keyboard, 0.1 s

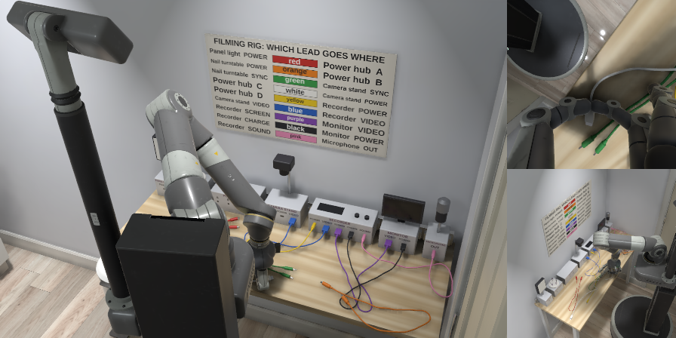R -59 1304 1182, -6 100 4, -21 -5 98, 0, tips 0 -13 159, 30 104 172, 0 8 161, -30 106 171. Base. Camera 1312, -3 59 81, 100 6 0

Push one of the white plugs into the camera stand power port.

> a1 w2 middle 0 1 1 ring 0 1 0
